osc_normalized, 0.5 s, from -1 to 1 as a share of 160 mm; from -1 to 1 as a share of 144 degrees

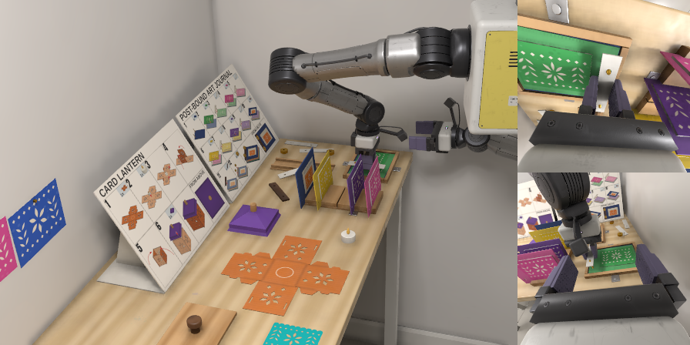R 323 251 950, 21 97 -6, 98 -21 0, 94. L 296 392 869, 0 0 -100, -98 20 0, 21. Base. Camera -1720 342 1937, 86 16 -47, 15 -99 -6

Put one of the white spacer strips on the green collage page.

[0.000, 0.000, 0.000, 0.000, 0.000, 0.000, -1.00, 0.000, 0.001, -0.139, 0.000, 0.000, 0.000, 0.35, 0.000, 0.000, 0.000]
